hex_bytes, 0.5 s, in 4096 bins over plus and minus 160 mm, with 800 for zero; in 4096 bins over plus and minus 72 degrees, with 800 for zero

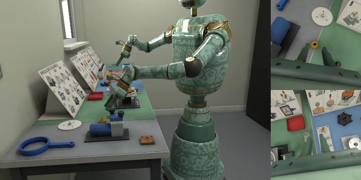R -141 238 1540, -57 82 -4, -7 0 100, 23. L -152 366 974, -61 78 -15, -24 0 97, 39. Base. Camera 1268, -1 28 96, 100 3 0

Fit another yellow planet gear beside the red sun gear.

800800800800800800C9C8037E68158077FF800A46800800800
